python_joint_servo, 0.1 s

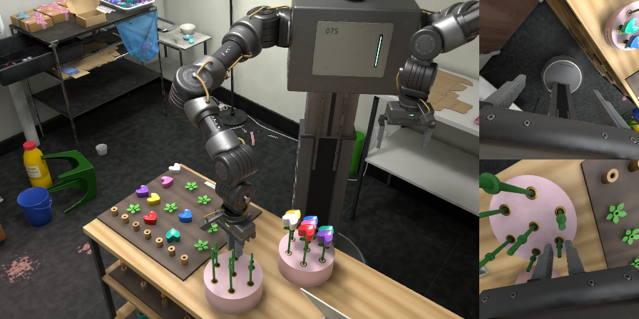R joints 85 31 -111 75 -66 2 0, 584 -305 105, 0 0 -100, -71 -71 0, 22. L joints 128 14 -120 136 -51 13 -153, 365 131 321, 0 0 -100, 0 -100 0, 110. Torso joints 888. Camera 1430 -232 1043, -80 -6 -60, -7 100 0
right.servo_j([1.485, 0.537, -1.935, 1.303, -1.160, 0.034, 0.001])
right.gripper.move(0.022)
left.servo_j([2.232, 0.250, -2.096, 2.380, -0.891, 0.221, -2.678])
left.gripper.move(0.110)
torso.move(0.888)

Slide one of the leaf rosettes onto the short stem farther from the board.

right.servo_j([1.510, 0.547, -1.926, 1.328, -1.186, 0.040, 0.013])
